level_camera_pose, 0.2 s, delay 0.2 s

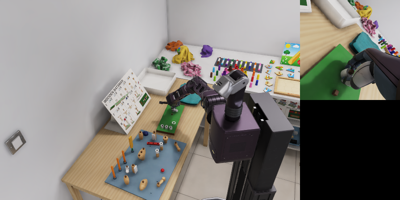R 75 1290 1446, 1 100 2, 29 -2 96, 16, tips 14 25 104, 19 54 105, 5 54 105, -9 36 47, -18 35 43. Base. Camera 1335, -5 63 77, 100 8 0
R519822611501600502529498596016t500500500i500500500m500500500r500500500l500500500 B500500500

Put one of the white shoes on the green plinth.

R519824612501600502529498596001t500508498i500496499m500497499l501499501
